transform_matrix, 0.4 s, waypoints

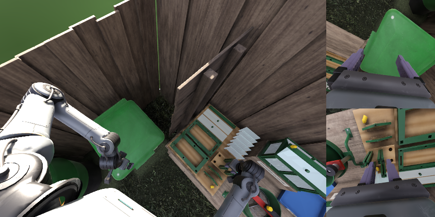R 378 -346 177, 0 0 -100, 31 95 0, 34. L 110 230 235, 0 0 -100, 0 100 0, 94. Base. Camera 211 28 1019, 35 19 -92, 48 -88 0
right matrix: -0.950 0.314 0.003 0.378 0.314 0.950 -0.002 -0.346 -0.003 -0.001 -1.000 0.177; gripper: 0.034
left matrix: -1.000 -0.001 0.000 0.110 -0.001 1.000 0.000 0.230 0.000 0.000 -1.000 0.235; gripper: 0.094
base: 0.000 0.000 0.000

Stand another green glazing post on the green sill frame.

right matrix: -0.949 0.314 0.003 0.379 0.314 0.949 -0.003 -0.345 -0.003 -0.002 -1.000 0.132
